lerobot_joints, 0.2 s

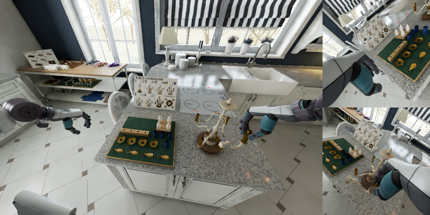R joints 126 82 -113 132 86 -60 33, 486 -284 319, -17 8 -98, 92 38 -13, 9, tips 22 44 152, 31 73 154, 6 75 154. L joints 121 112 -118 122 82 -51 -4, 427 559 202, 0 0 -100, -96 26 0, 34, tips 21 -31 153, 30 -85 155, 6 -85 155. Torso joints 556. Base. Head 13 40. Camera 129 19 696, 75 17 -64, 22 -98 0
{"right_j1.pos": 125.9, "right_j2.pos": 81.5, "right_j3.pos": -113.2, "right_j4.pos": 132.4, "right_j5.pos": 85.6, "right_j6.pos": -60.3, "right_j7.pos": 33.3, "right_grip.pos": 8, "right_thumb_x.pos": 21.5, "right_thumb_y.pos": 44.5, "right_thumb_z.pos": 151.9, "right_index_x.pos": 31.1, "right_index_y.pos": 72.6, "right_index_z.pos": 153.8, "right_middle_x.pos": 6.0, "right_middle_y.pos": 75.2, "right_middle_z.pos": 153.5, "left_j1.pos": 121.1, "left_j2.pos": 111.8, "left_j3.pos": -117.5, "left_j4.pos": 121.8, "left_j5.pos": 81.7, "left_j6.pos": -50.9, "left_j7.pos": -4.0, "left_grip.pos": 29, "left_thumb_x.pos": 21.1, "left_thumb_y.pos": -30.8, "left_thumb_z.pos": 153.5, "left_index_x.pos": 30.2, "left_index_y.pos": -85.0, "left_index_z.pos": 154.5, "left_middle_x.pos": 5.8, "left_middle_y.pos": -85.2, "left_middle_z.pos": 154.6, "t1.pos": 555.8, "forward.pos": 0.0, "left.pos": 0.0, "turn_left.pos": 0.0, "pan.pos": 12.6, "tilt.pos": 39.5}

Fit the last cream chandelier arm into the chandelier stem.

{"right_j1.pos": 125.6, "right_j2.pos": 86.2, "right_j3.pos": -112.3, "right_j4.pos": 136.7, "right_j5.pos": 71.9, "right_j6.pos": -68.9, "right_j7.pos": 53.7, "right_grip.pos": 0, "right_thumb_x.pos": 24.8, "right_thumb_y.pos": 65.5, "right_thumb_z.pos": 143.9, "right_index_x.pos": 29.4, "right_index_y.pos": 59.4, "right_index_z.pos": 148.7, "right_middle_x.pos": 6.5, "right_middle_y.pos": 66.7, "right_middle_z.pos": 150.1, "left_j1.pos": 121.1, "left_j2.pos": 111.7, "left_j3.pos": -117.5, "left_j4.pos": 121.7, "left_j5.pos": 81.6, "left_j6.pos": -50.9, "left_j7.pos": -4.0, "left_grip.pos": 29, "left_thumb_x.pos": 21.2, "left_thumb_y.pos": -30.8, "left_thumb_z.pos": 153.5, "left_index_x.pos": 30.1, "left_index_y.pos": -84.5, "left_index_z.pos": 154.6, "left_middle_x.pos": 5.9, "left_middle_y.pos": -85.7, "left_middle_z.pos": 154.7, "t1.pos": 555.8, "forward.pos": -0.1, "left.pos": 0.1, "turn_left.pos": 0.0, "pan.pos": 12.4, "tilt.pos": 39.5}
